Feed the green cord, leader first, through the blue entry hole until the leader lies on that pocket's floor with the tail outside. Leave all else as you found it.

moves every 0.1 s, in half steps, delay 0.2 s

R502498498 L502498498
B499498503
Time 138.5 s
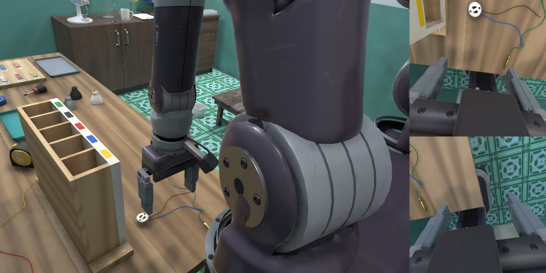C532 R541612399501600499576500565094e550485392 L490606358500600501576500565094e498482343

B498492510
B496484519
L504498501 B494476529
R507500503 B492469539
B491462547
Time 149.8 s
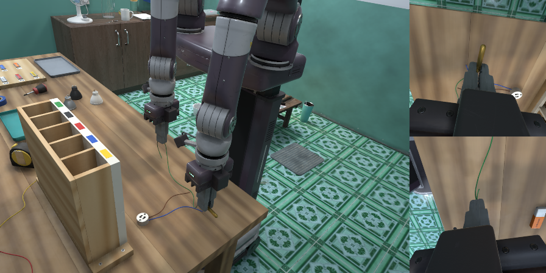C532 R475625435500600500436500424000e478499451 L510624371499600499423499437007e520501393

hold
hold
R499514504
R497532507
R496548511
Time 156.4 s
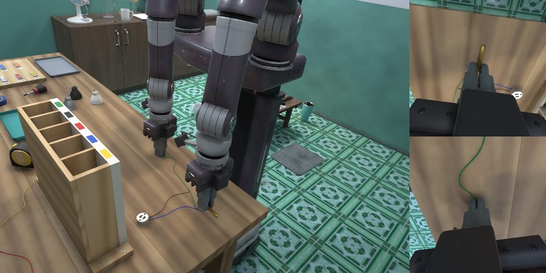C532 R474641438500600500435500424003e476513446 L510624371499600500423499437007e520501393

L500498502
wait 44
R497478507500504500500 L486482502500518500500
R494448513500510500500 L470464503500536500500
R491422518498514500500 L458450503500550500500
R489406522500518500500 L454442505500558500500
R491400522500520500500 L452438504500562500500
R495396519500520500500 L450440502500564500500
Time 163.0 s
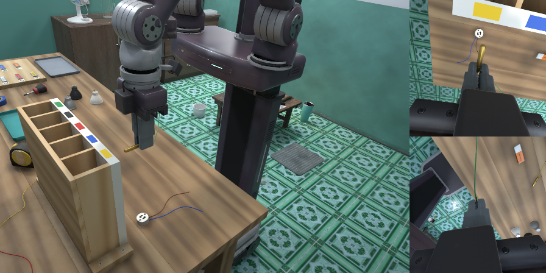C532 R470571446500600500408500461002e480460491 L475583371500600500431500573007e511482410

hold
L502500502
hold
hold
hold
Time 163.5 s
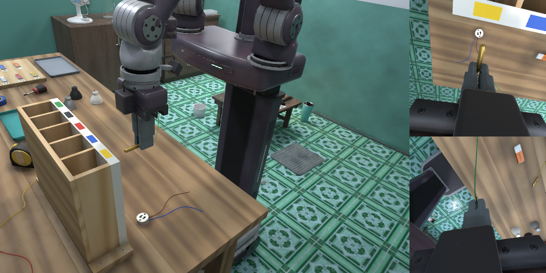C532 R470571446500600500408500461002e480460491 L475583371500600499431501573007e511482410

hold
hold
hold
hold
hold
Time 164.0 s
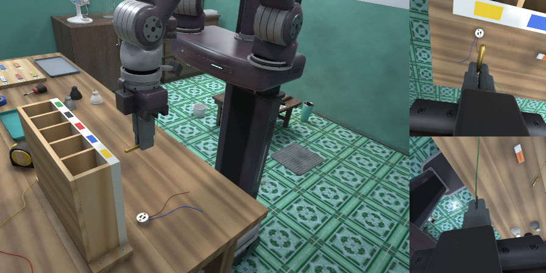C532 R470571446500600500408500461002e480460491 L475583371500600500431501573007e511482410

hold
hold
hold
hold
hold
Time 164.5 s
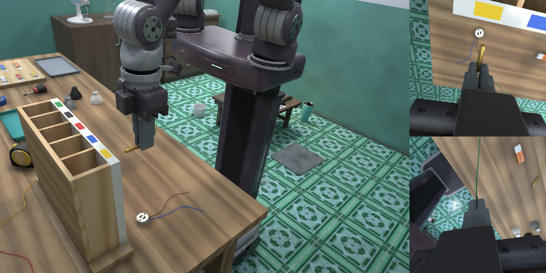C532 R470571446500600500408500461002e480460491 L475583371500600500431501573007e511482410

hold
hold
hold
hold
hold
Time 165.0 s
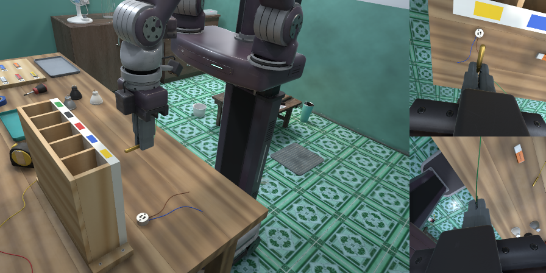C532 R470571446500600500408500461002e480460491 L475583371500600500431501573007e511482410

hold
hold
hold
hold
hold
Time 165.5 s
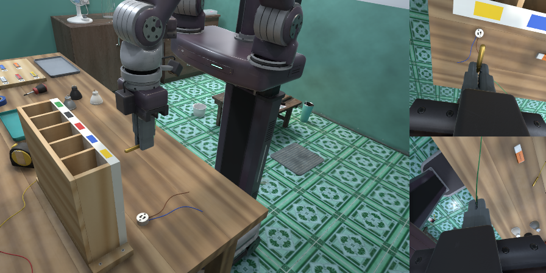C532 R470571446500600500408500461002e480460491 L475583371500600500431501573007e511482410

hold
hold
hold
hold
hold
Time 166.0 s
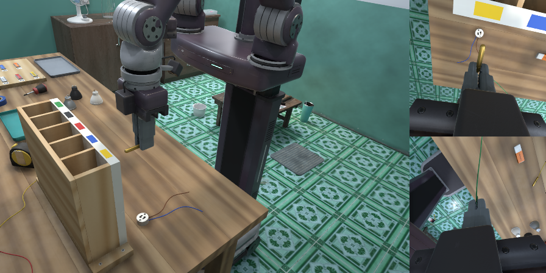C532 R470571446500600500408500461002e480460491 L475583371500600500431501573007e511482410

hold
hold
hold
hold
hold
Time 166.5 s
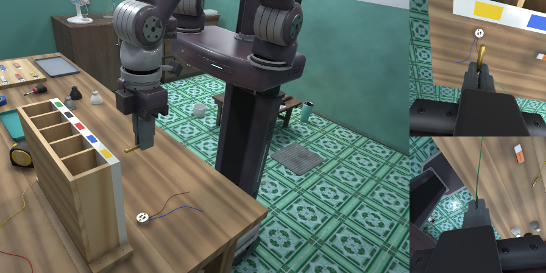C532 R470571446500600500408500461002e480460491 L475583371500600500431501573007e511482410

hold
hold
L484504513
L466512526
L454518532500502500500
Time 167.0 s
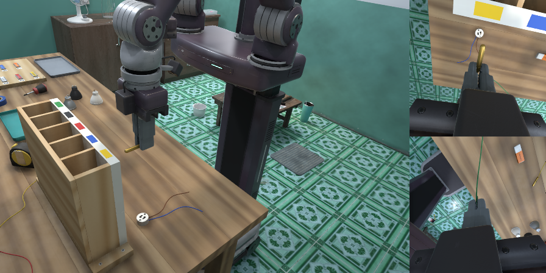C532 R470571446500600500408500461002e480460491 L475583371500600500431501573007e511482410

L452518530500502502500
L460514518
L470506505
L479502493
R502498502 L481500485
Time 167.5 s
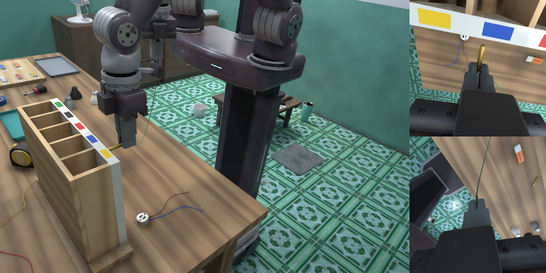C532 R470571446500600500408500461002e480460491 L464588377500600500432500573007e504486412

L481498483
L479498483
L479498483
L483498484
L491498491
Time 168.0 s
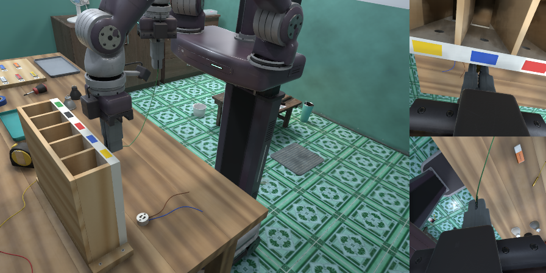C532 R470571446500600500408500461002e480460492 L458588373500600500432500573007e500491410

hold
hold
hold
hold
hold
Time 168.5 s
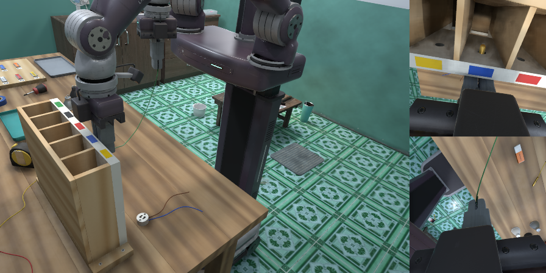C532 R470571446500600500408500461002e480460492 L455588371500600500432500573007e499493409

hold
hold
hold
hold
hold
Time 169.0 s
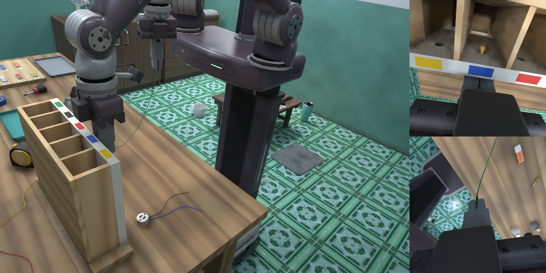C532 R470571446500600500408500461002e480460492 L455588371500600500432500573007e499493409

hold
hold
L500498502500500500511
hold
hold
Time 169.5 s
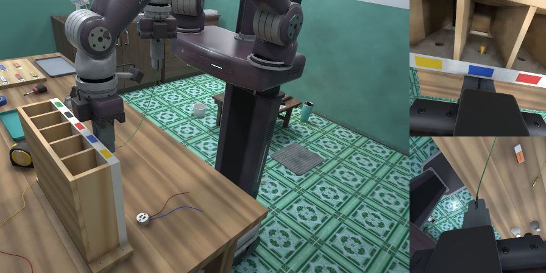C532 R470571446500600500408500461002e480460492 L455588371500600500432500573007e499493409

hold
hold
L507502509498500502500
L517508516496500503500
L521510519495500505500
L522510521495500505500
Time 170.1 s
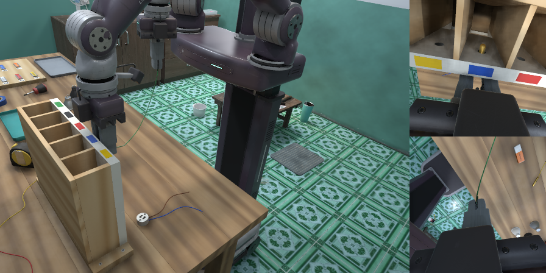C532 R470571446500600500408500461002e480460492 L456589371499600500432500573018e500493409

L514506514
L505500507
L500498502500500500500
L500498502500500500482
hold
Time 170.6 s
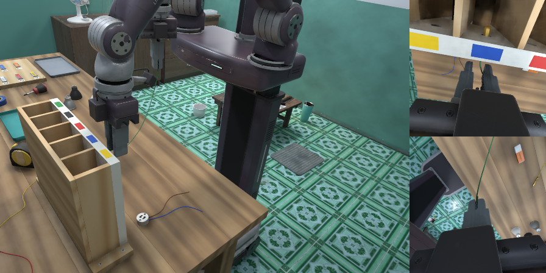C532 R470571446500600500408500461002e480460491 L460591375496600496432500573018e502489411

L502498502
L497496496
R500500500 L491494491
R498502498 L486494488
L484494486
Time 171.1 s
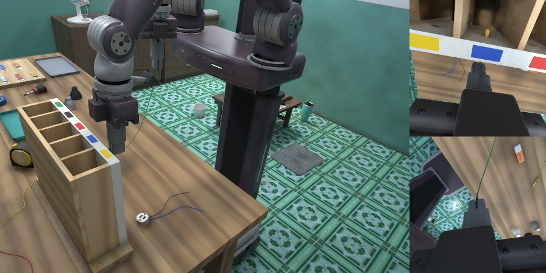C532 R470571446500600500408500461002e480460491 L459591374496600496432500573000e502489411

R498500500 L484494488
R498500500 L486494490
L491494493
hold
hold
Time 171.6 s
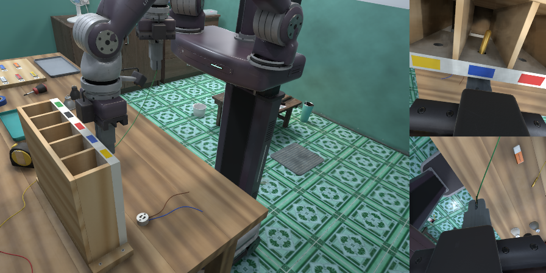C532 R469572445500600500408500461002e479461491 L455590371497600496432500573000e500493409

hold
hold
hold
hold
hold
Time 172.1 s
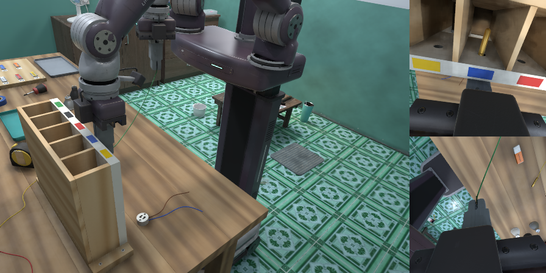C532 R469572445500600500408500461002e479461490 L455590370497600497432500573000e500493409

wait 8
L500496500498500502524
hold
hold
L498498500
L500492500500500500500
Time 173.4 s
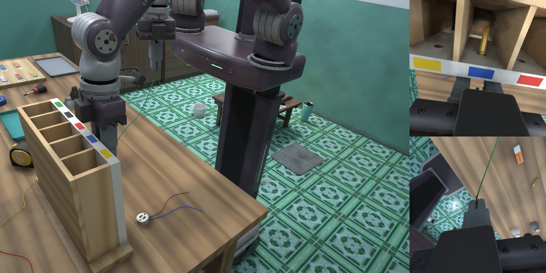C532 R469572445500600500408500461002e479461490 L455590370496600496432500573024e500493409

L502470502502500498500
R500500500 L511448506502502498516
R499502492 L541434514503506495500
R498502486 L574436521505510495531
R498500486 L600460521504514497500
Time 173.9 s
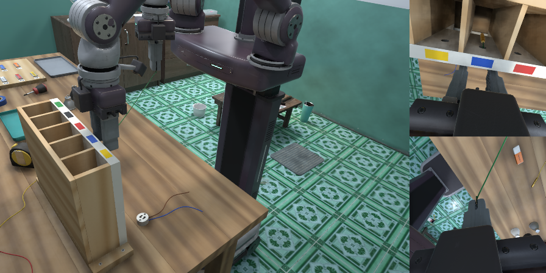C532 R469572445500600500408500461002e479461490 L456584371497600497432500574032e501489410

R500500490 L617486520502516498522
R499500494 L618494518502518498500
R497500496 L608494517502516498508
R497500496 L581496515502512498500
R499500496 L553498512500508498500
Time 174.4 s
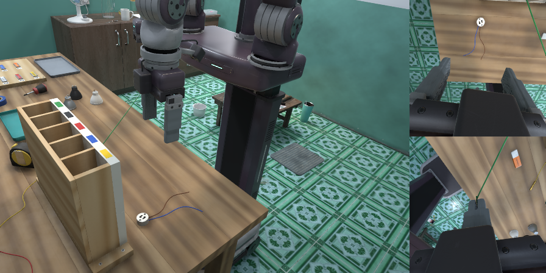C532 R468573441500600500408500461002e478462487 L485575375499600500444500583094e518474416

R499500496 L528498508
R497500496
R497500494
R498502488
R496504476
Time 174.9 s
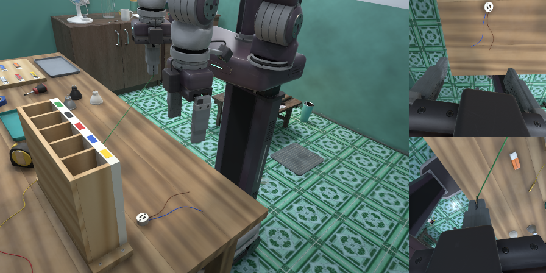C532 R468573440500600500408500461002e478463486 L495575377499600500448500586094e525470418

R492508463
R489510453
R486510448
R486510448
R488512447
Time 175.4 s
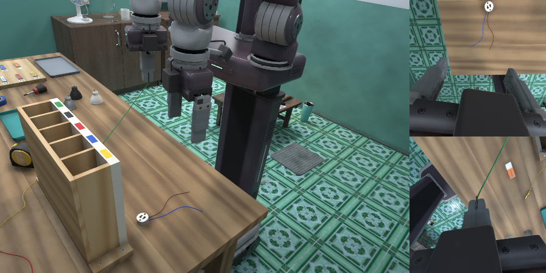C532 R465575429500600500408500461002e477467479 L495575377499600500448500586094e525470418

R488512447
R488510447
R486510448
R485512446
R488512447
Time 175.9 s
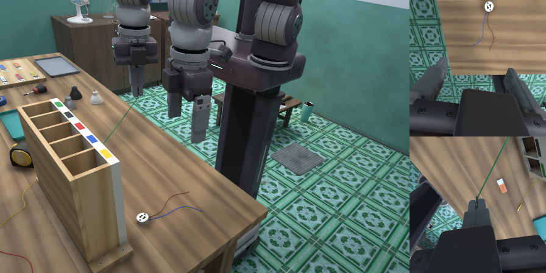C532 R462579414500600501408500461002e474476468 L495575377499600500448500586094e525470418

R488510451
R490506461
R492504473
R496502488
hold
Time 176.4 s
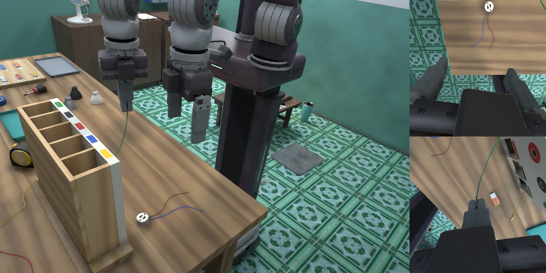C532 R458582401500600501408500461002e472486459 L495575377499600500448500586094e525470418

hold
hold
R500498502
hold
hold
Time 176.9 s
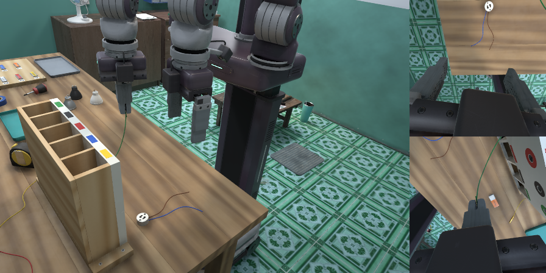C532 R458583400500600500408500461002e472488458 L495575377499600500448500586094e525470418

hold
hold
hold
hold
hold
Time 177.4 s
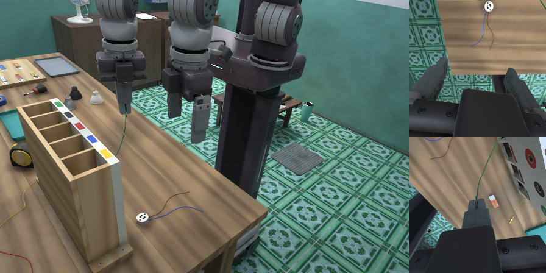C532 R458583399500600500408500461002e472488458 L495575377499600500448500586094e525470418

hold
hold
hold
hold
hold
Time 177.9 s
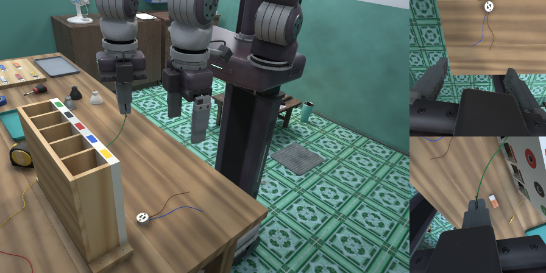C532 R458583399500600500408500461002e472488458 L495575377499600500448500586094e525470418

hold
hold
hold
hold
hold
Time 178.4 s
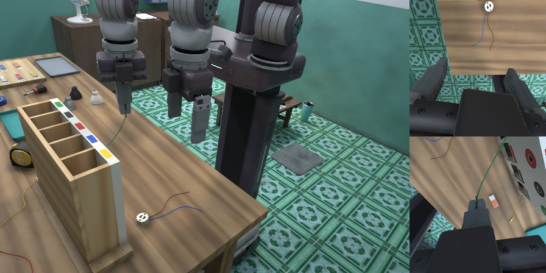C532 R458583399500600500408500461002e472488458 L495575377499600500448500586094e525470418

hold
hold
hold
hold
hold
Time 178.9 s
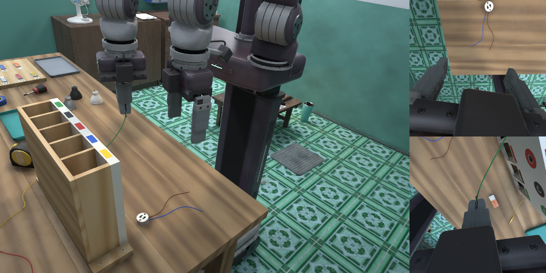C532 R458583399500600500408500461002e472488458 L495575377499600500448500586094e525470418

hold
hold
hold
hold
hold
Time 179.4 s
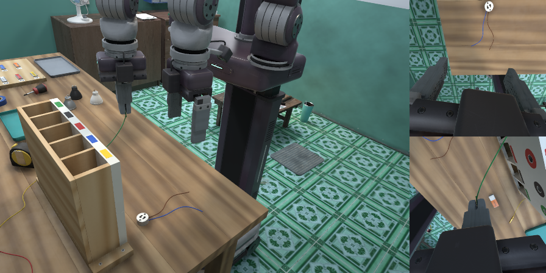C532 R458583399500600500408500461002e472488458 L495575377499600500448500586094e525470418

hold
hold
hold
hold
hold
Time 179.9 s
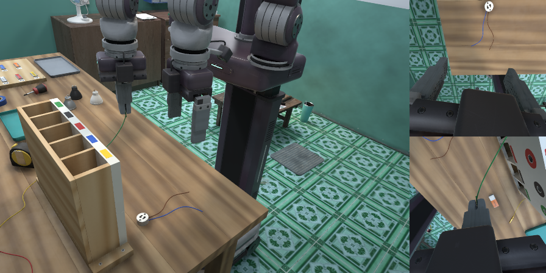C532 R458583399500600500408500461002e472488458 L495575377499600500448500586094e525470418

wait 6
R501498504500500500521
hold
hold
hold
R501496504500500500521
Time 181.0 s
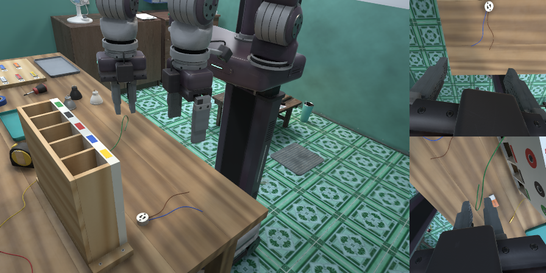C532 R458583400500600500408500461023e472488458 L495575377499600500448500586094e525470418

R502480510
R503458520500500500533
R509446541
R512444563500500500520 L501498504
R512452563
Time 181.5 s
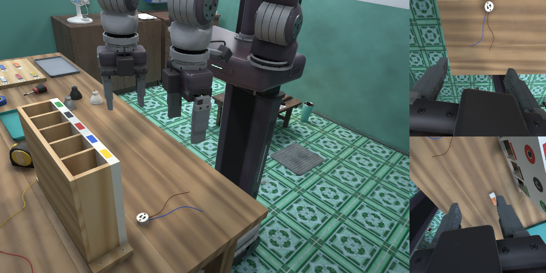C532 R458580401500600500408500461059e472484460 L495575377499600500448500586094e525470418

R510466551
R505482530
R502494512
hold
hold
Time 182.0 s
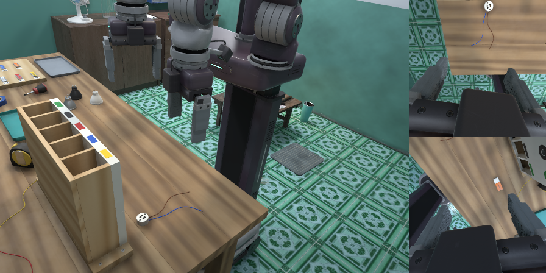C532 R461568414500600499408500461094e475472472 L495575377499600500448500586094e525470418

hold
hold
hold
hold
hold
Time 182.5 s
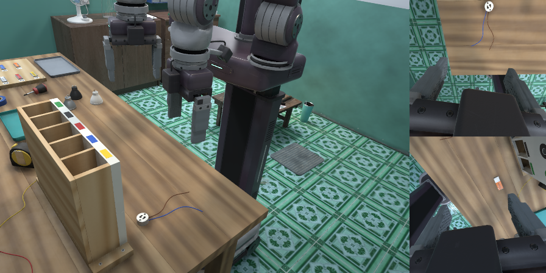C532 R461567414500600500408500461094e475472472 L495575377499600500448500586094e525470418

hold
hold
hold
hold
hold
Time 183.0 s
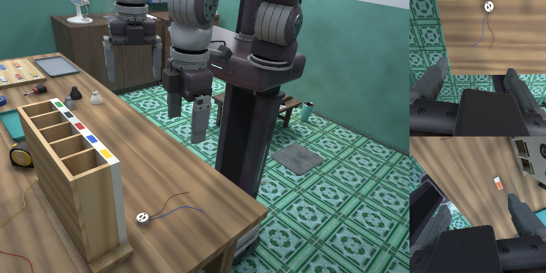C532 R461568414500600500408500461094e475472472 L495575377499600500448500586094e525470418

hold
R486502512500504500500 L484514503495498507491
R470508525500510500500 L468532505488494516478
R457512533500514500500 L459542507483492521500
R449512538500516500500 L452548506480490525487
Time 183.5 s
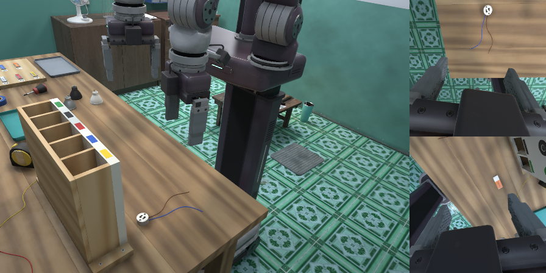C532 R459568416500600500407500464094e474472473 L493578377496600497447500585079e524470418

R450512540500516500500 L448548506480490527500
R453512538500516500500 L450546506480490527487
R462510528500512502500 L458540503482490525500
R475506520500508502500 L466534501483490521500
R486502516 L472526504485494519500
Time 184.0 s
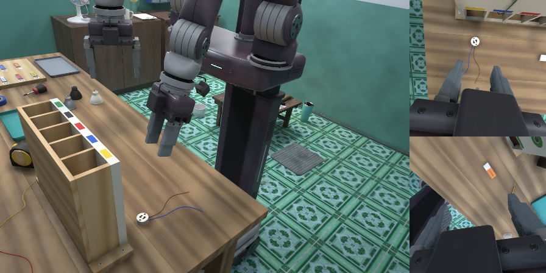C532 R446572425501600500403501478094e468471476 L480591378475594479439501579046e519477417

R493500509500502500500 L486512504
Re498502498 Le510518515
hold
Re500500500 L500500502e510512511
Re498500500 L501500504500498502486e512518514
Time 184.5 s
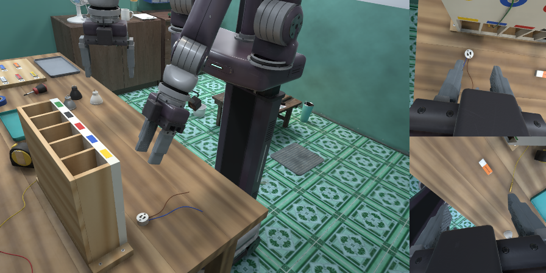C532 R443573427501600500402501481094e466471477 L475596378466589470436501577046e523489425

Re498500500 L492506501495496505500e510526515
Re500500500 L484516503491496509500e506536515
Re500500500 L480520501492496511500e506542515
Re502500498 L482520499489496510500e502536512
L474524500490496514492e488530500
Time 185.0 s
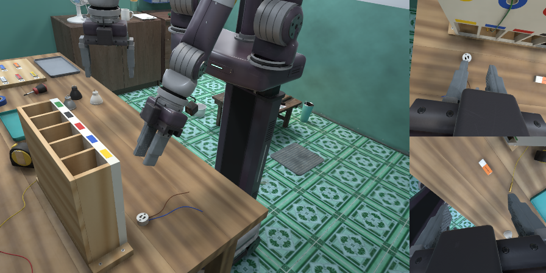C532 R443573427500600500402500481094e466471477 L472599378463586466434501575032e525495428

L463534498488496516500e472532486
L457540495487498518494e460536476
L460542490486500516500e453542473
Re500500500 L464540490488500512496e457542474
R501498504 L470534489489500510500e462538478
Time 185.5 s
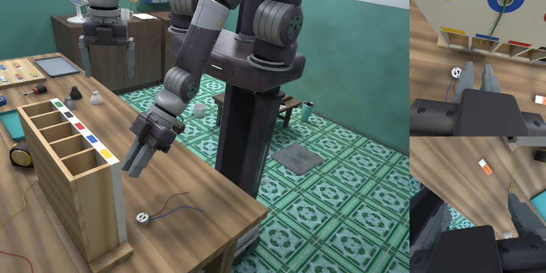C532 R443573427500600500402500481094e466471477 L463609376453577456431500573018e520505426

L481520493491500509500e475526484
Re500500500 L494508499e491514493
hold
hold
hold
